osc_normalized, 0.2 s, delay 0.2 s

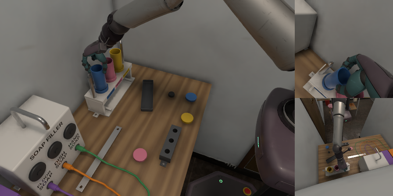R 750 -75 207, -1 0 -100, 98 19 -1, 43, tips 15 16 124, 24 75 125, 6 75 125, -10 42 56, -22 42 51. Base. Camera 309 440 735, 27 -63 -73, -92 -39 0

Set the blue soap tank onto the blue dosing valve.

[-0.002, -0.006, -0.031, 0.000, 0.000, 0.000, 0.40, 0.000, 0.000, 0.000, 0.000, 0.000, 0.000, 0.000, 0.000, 0.000, 0.000, 0.000, 0.000, 0.000, 0.000, 0.000, 0.000, 0.000, 0.000]
